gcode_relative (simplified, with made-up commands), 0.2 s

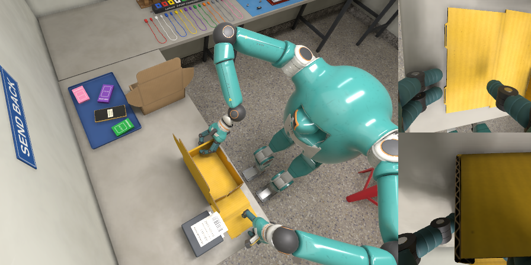R 536 -174 35, 64 2 -76, -4 100 -1, 3, tips 0 -11 143, 12 10 145, -12 9 144. L 535 187 33, 2 -35 -94, 3 -94 35, 50, tips 0 34 146, 12 -33 147, -12 -33 146. Base. Camera 794 163 956, -28 -40 -88, -87 50 5

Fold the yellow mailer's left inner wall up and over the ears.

T1 G91 G1 X0.0 Y0.0 Z0.0 A0.0 B0.0 C0.0 S0.4
T2 G91 G1 X1.7 Y0.2 Z-0.2 A0.0 B0.0 C0.0 S50.7
